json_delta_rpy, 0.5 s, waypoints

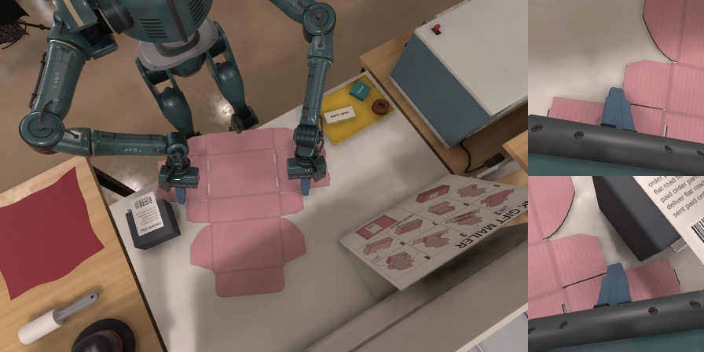R 498 -239 878, 39 -37 -84, -51 -85 14, 0. L 666 115 875, 46 -22 -86, -42 -91 1, 0. Base. Camera 845 -88 1826, -29 11 -95, 48 87 -4

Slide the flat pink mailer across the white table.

{"right": {"position": {"x": -14.7, "y": -0.7, "z": -4.8}, "rotation": {"roll": 0.1, "pitch": 0.3, "yaw": 12.4}, "grip": 0.01}, "left": {"position": {"x": -80.8, "y": 22.2, "z": -2.4}, "rotation": {"roll": -0.2, "pitch": 0.1, "yaw": 11.6}}}
